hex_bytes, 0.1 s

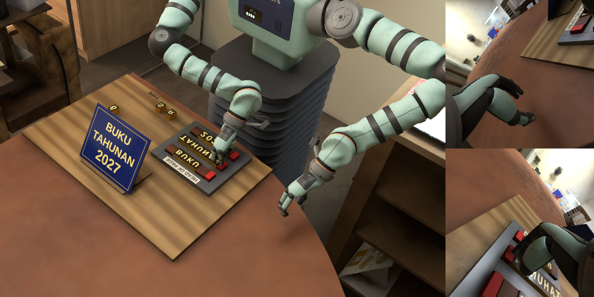R 80 975 912, 0 100 0, -66 -1 -75, 0, tips 18 37 68, 15 40 104, 5 37 62. L 258 932 736, 0 100 0, 82 0 57, 43, tips 12 -12 104, 17 -67 105, 3 -67 105. Base. Camera 1771, 6 71 70, 100 -9 0

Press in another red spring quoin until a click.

7FF804815800800800FFF800800800800800800800800800800800800800800800785800800800800800800800800800800800800
